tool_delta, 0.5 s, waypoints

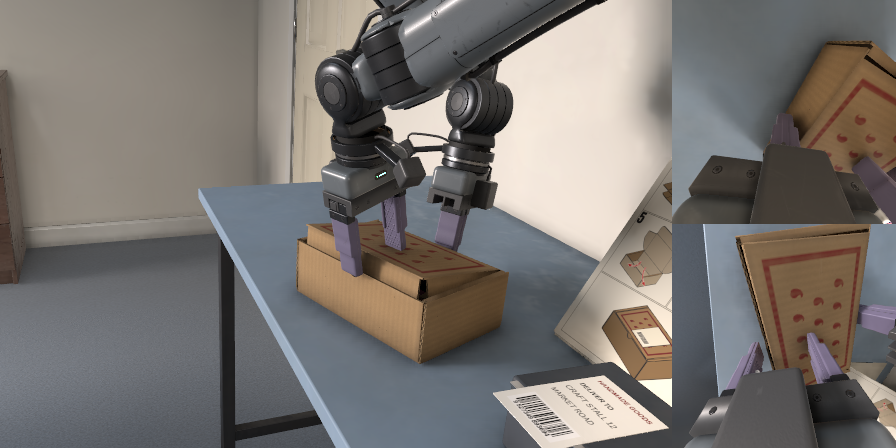R 60 284 713, 17 98 15, 73 -22 64, 65. L 168 325 812, -13 98 -12, -55 -17 -82, 0. Base. Camera 382, 2 33 94, 100 -5 0

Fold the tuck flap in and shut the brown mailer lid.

R499494516510500500499 L500500500 B500500500
